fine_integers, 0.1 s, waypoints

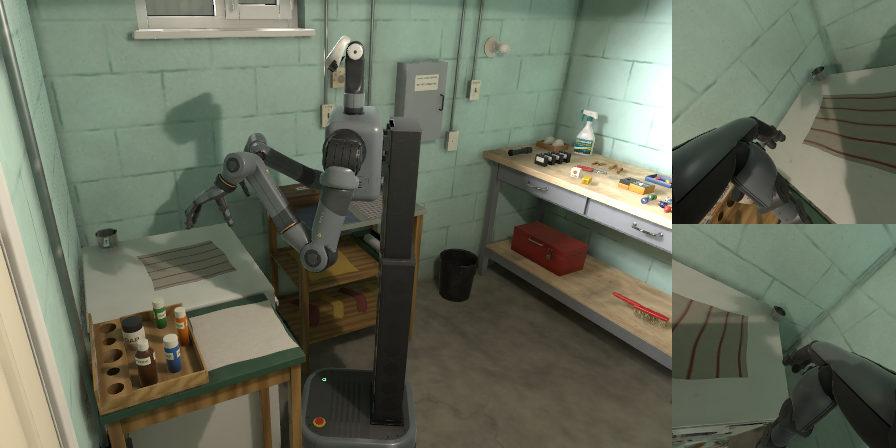R 519 -251 192, 0 0 -100, 100 0 0, 96, tips 17 -13 122, 29 106 123, 6 107 125, -18 107 121. L 475 173 258, 0 0 -100, -100 0 0, 96, tips 17 13 122, 29 -106 123, 6 -107 125, -18 -107 121. Base. Camera 19 1542 886, 5 -91 -41, -100 -6 1
51899,-25117,19168,22218,22205,2,9600,1683,-1269,12194,2906,10595,12350,560,10699,12461,-1797,10678,12109,47460,17326,25758,-22213,22215,-2,9600,1684,1265,12195,2906,-10599,12348,560,-10691,12459,-1799,-10702,12099,0,0,0

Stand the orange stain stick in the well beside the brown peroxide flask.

51908,-25105,19223,22219,22213,-6,9600,1682,-1267,12195,2905,10594,12350,560,10697,12462,-1797,10676,12109,47473,17319,23924,-22213,22216,1,9600,1683,1265,12195,2906,-10599,12348,560,-10691,12459,-1799,-10702,12099,23,0,-4
